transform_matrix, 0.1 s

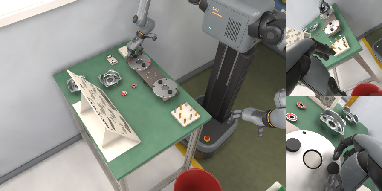R 384 -408 63, 0 0 -100, 98 -22 0, 17, tips 17 23 107, 26 69 109, 6 44 75, -13 40 67. L 449 380 242, 0 0 -100, 0 100 0, 96, tips 17 13 122, 29 -106 123, 6 -107 125, -18 -107 121. Base. Camera 1109 502 1124, -41 -47 -78, -74 68 -3
right matrix: 0.216 0.976 0.003 0.384 0.976 -0.216 -0.005 -0.408 -0.004 0.004 -1.000 0.063; gripper: 0.017; thumb: 0.017 0.023 0.107; index: 0.026 0.069 0.109; middle: 0.006 0.044 0.075; ring: -0.013 0.040 0.067
left matrix: -1.000 -0.004 0.000 0.449 -0.004 1.000 -0.001 0.380 0.000 -0.001 -1.000 0.242; gripper: 0.096; thumb: 0.017 0.013 0.122; index: 0.029 -0.106 0.123; middle: 0.006 -0.107 0.125; ring: -0.018 -0.107 0.121
base: 0.000 0.000 0.000

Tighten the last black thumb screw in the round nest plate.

right matrix: 0.219 0.976 0.003 0.384 0.976 -0.219 -0.003 -0.408 -0.003 0.004 -1.000 0.060; gripper: 0.011; thumb: 0.017 0.027 0.107; index: 0.026 0.064 0.109; middle: 0.006 0.044 0.074
left matrix: -1.000 -0.004 -0.001 0.449 -0.004 1.000 -0.001 0.380 0.001 -0.001 -1.000 0.242
